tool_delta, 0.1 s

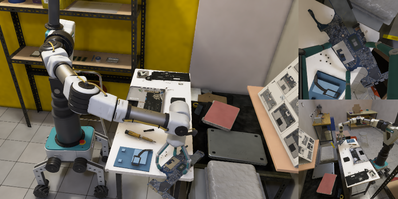R 140 917 773, 0 100 -1, -21 -1 -98, 110, tips 0 -60 199, 54 31 200, -54 31 199. Camera 1668, 2 59 81, 100 -4 0

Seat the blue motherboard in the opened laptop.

R500500487500500500485t500504500i494496500m506497500
